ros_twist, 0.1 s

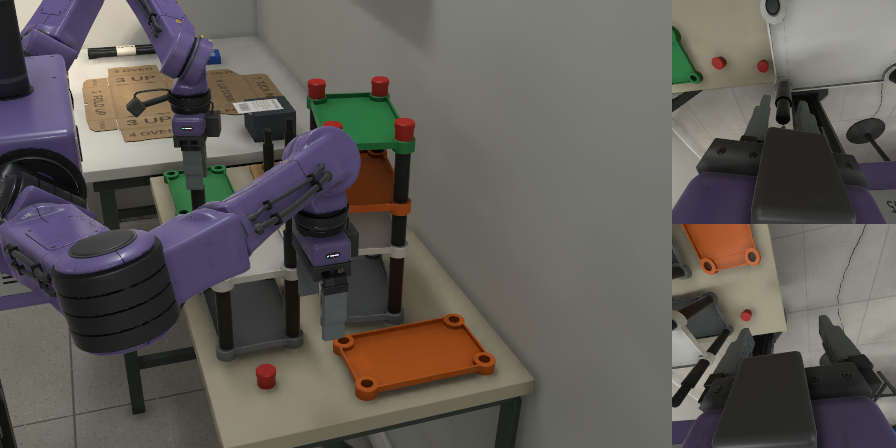R 401 -300 220, 0 0 -100, 0 -100 0, 94. L 313 115 234, 1 0 -100, -31 -95 0, 38. Base. Camera 137 -1114 821, 29 83 -49, 95 -32 1

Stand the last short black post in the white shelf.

right_twist: {linear: {x: 0.000, y: 0.000, z: 0.000}, angular: {x: 0.00, y: 0.00, z: 0.00}}
right_gripper: {position: 0.094}
left_twist: {linear: {x: 0.001, y: -0.002, z: 0.066}, angular: {x: 0.00, y: 0.00, z: 0.00}}
left_gripper: {position: 0.038}
cmd_vel: {linear: {x: 0.000, y: 0.000}, angular: {z: 0.00}}
